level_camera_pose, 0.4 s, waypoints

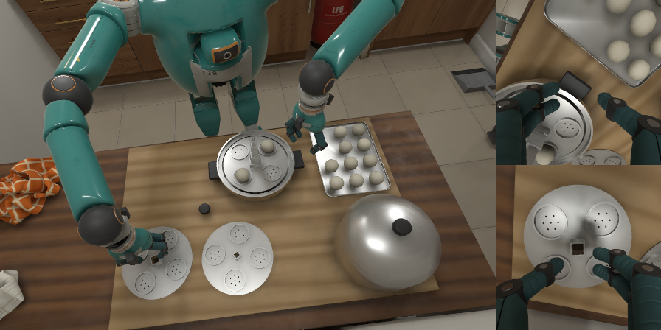R -297 722 169, 0 100 0, 92 0 40, 35, tips 0 -26 145, 12 26 147, -12 25 146. L 110 677 457, 0 100 0, 66 0 -75, 46, tips 0 32 146, 12 -31 147, -12 -31 147. Base. Camera 805, -6 86 50, 100 7 0
R426681292500600500592500540035t500500500i500500500m500500500 L527669364500600500566500425046t500500500i500500500m500500500 B500500500

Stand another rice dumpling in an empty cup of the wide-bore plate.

L546676359500600499571499430046t500499500
